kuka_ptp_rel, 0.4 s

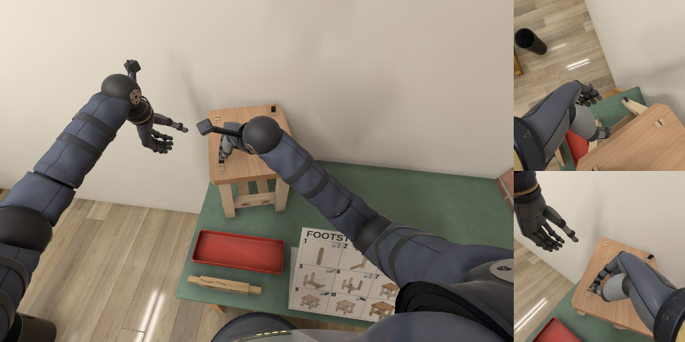R joints 29 14 -36 110 13 -82 58, 553 -28 350, 9 38 -92, 99 -12 4, 0, tips 16 38 124, 17 55 126, 6 45 63, -10 42 56, -22 42 51. L joints 58 19 -50 69 47 -86 119, 672 95 333, 14 -68 -72, -25 -72 64, 58, tips 15 -10 124, 21 -84 125, 4 -83 125, -12 -84 122, -28 -86 110. Torso joints 880. Base. Head -14 54. Camera 122 -18 842, 58 -14 -80, -24 -97 0

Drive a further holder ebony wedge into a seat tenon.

R: PTP_REL {A1 -1.63, A2 -0.33, A3 -0.59, A4 0.33, A5 -3.01, A6 1.13, A7 1.82}
L: PTP_REL {A1 0.02, A2 -0.05, A3 -0.03, A4 -0.02, A5 -0.03, A6 -0.02, A7 0.04}
L: GRIP(57.9)
